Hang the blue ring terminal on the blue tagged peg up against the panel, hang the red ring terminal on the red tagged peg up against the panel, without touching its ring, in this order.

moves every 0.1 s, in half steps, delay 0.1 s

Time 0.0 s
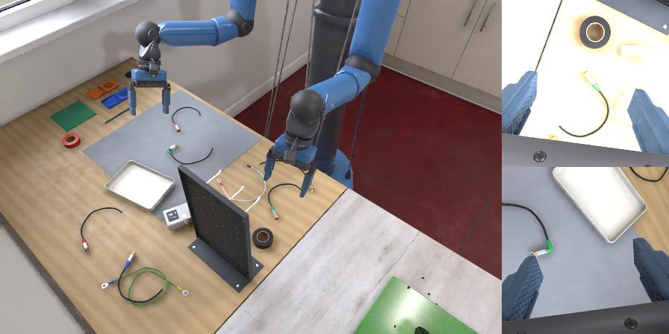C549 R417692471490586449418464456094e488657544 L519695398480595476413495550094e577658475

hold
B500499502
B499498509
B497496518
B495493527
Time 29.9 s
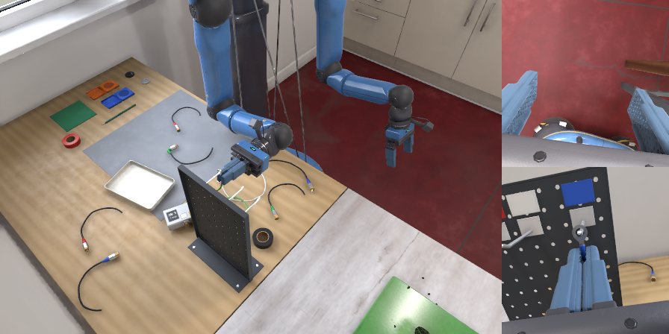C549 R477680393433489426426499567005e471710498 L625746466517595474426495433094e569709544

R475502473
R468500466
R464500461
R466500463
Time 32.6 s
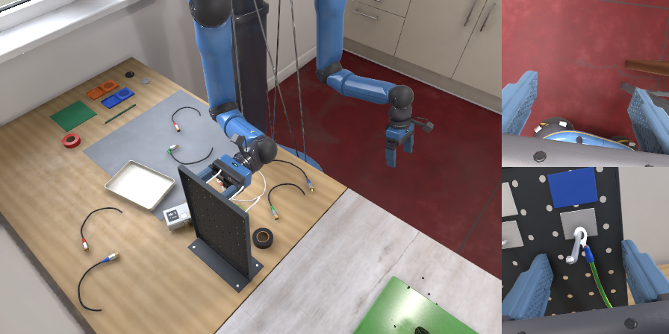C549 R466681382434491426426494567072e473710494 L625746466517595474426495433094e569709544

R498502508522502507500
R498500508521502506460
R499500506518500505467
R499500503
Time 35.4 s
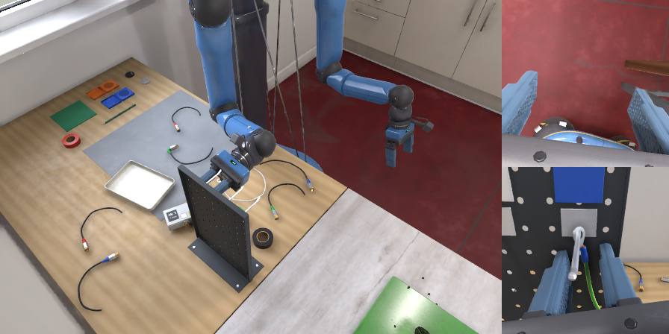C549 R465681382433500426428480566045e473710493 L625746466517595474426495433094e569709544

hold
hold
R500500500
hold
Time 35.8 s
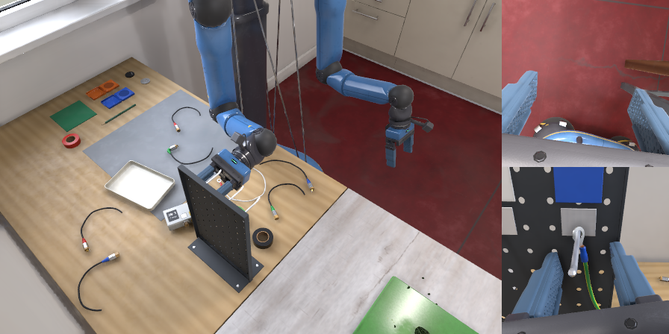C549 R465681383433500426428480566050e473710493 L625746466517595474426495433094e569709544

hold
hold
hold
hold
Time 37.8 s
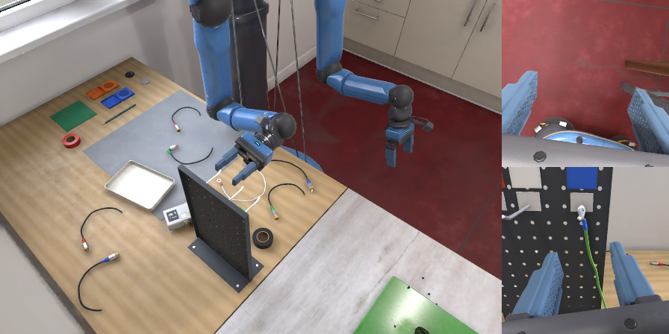C549 R482683401433501426427482565050e469710499 L625746466517595474426495433094e570709544

R515560519488494450500
R511564517488494431500
R509560513490498425500
R507554510495500424500
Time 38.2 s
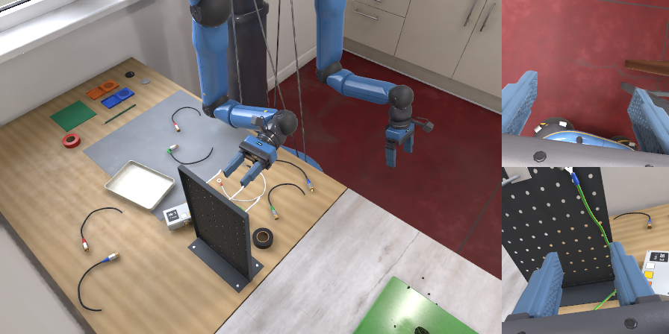C549 R485697405441521422424518563041e464709503 L625746466517595474426495433094e569709544

R506548508498502425500
R504542507503506426500
R504536507509510427500
R503532505513512429500
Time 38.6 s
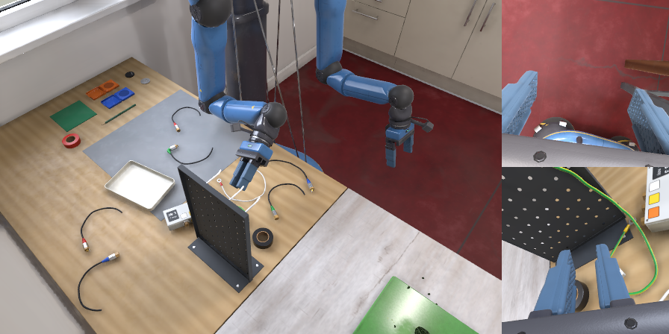C549 R486707406459550424449556565024e463709507 L624746466517595474426495433094e569709544

R503530505515516430500
R503528505519518432500
R503524505523522434500
R502522503524526436500
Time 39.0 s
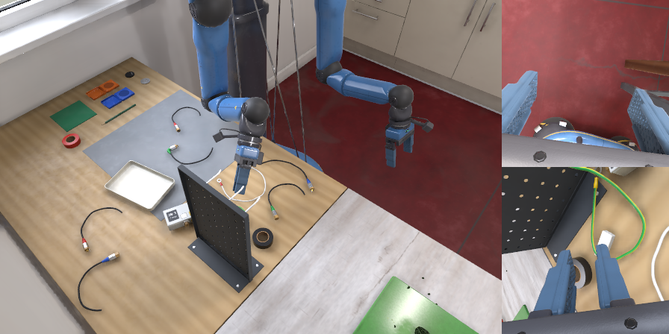C549 R487713407483575436491563577024e467709507 L625746466517595474426495433094e569709544

R504522502528532438500
R502524503530534441500
R502524503531538446500
R501526502531538453500
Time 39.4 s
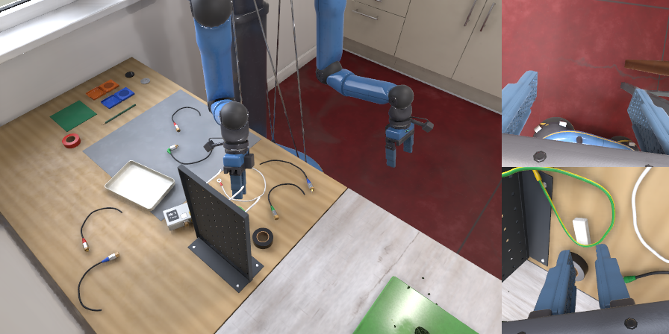C549 R487718408509589455536539584024e471710500 L625746466517595474426495433094e569709544

R501526502528534462500
R501524502521526474500
R500514500511514488500
R500504500
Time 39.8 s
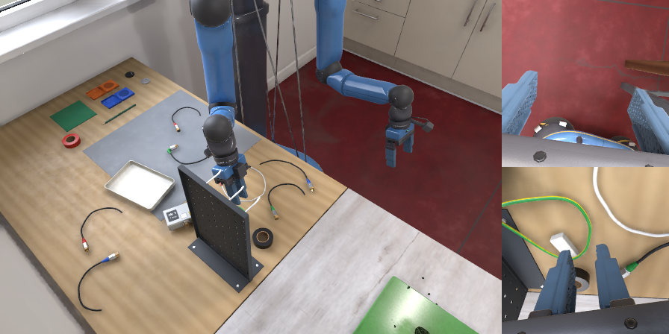C549 R488724408523592468562512578024e472710496 L624746466517595474426495433094e569709544

hold
R500500500500500500500
R500500500502502499494
R504510495505508497500
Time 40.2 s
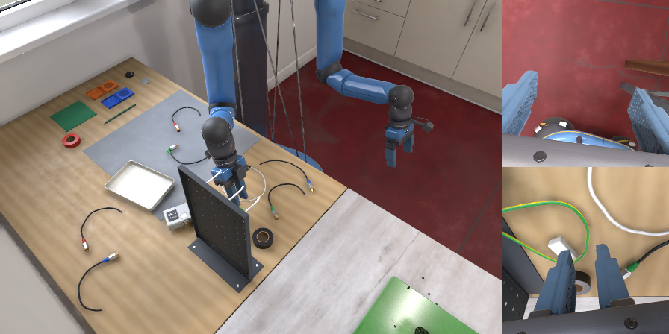C549 R488724408523592469563511577024e472710496 L625746466517595474426495433094e569709544

R507520493509514496500
R508524494513520494500
R507526496513522494500
R505524497509514496500
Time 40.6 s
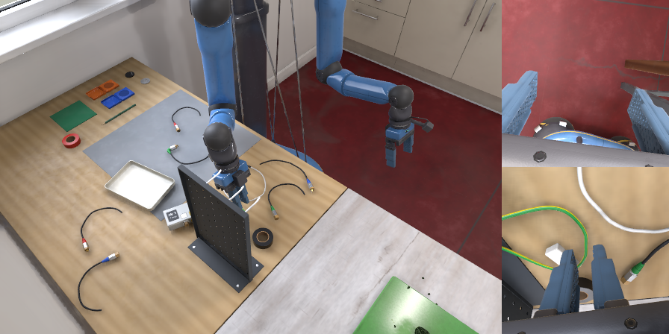C549 R489728407523594473572502570018e472710494 L625746466517595474426495433094e569709544

R503522498
R502518499
R500512500
hold
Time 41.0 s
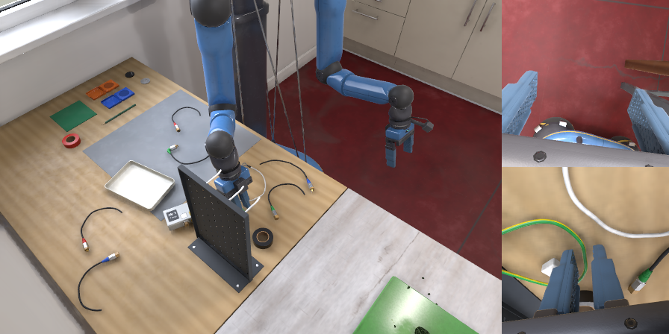C549 R490733406523594475575500567018e472710494 L625746466517595474426495433094e569709544

R498502501
R498500501500500500482
hold
hold
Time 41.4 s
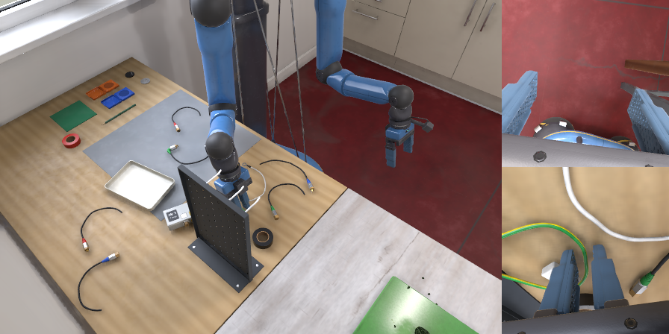C549 R490734407523594475575500567018e472710495 L625746466517595474426495433094e569709544

hold
hold
hold
hold
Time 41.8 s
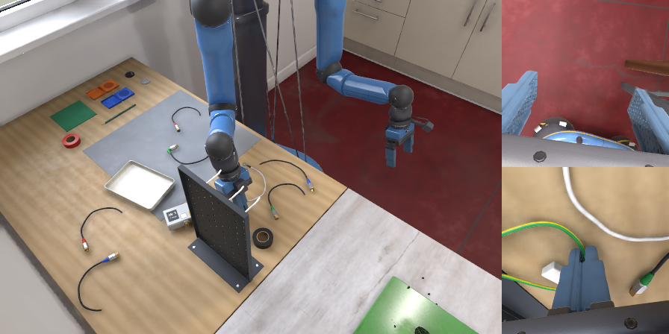C549 R490734407523594475575500567003e472710495 L625746466517595474426495433094e569709544

hold
hold
R498482501493504504500
R494464502486508512500
R481448503484514516500
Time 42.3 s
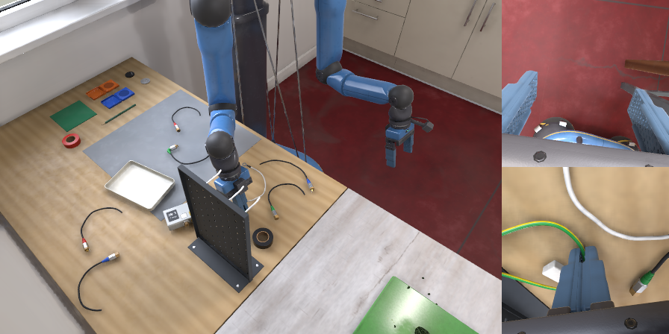C549 R489731407520594471576504565003e472710496 L624746466517595474426495433094e569709544

R463436503482518517500
R447438500484520513500
R436446497487522509500
R427454496489522505500
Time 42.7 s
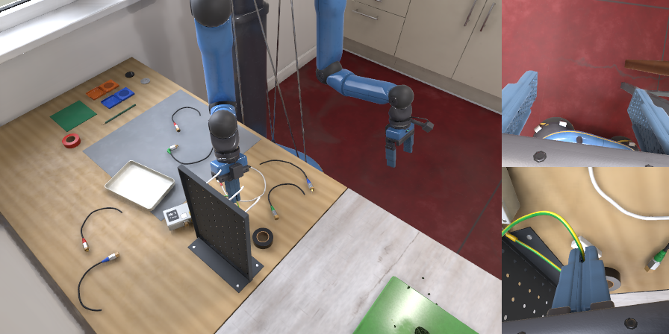C549 R480718407506591458583519553003e472710497 L625746466517595474426495433094e569709544

R421460493491522504500
R418468490491524504500
R418472490492526503500
R417480491494528502500
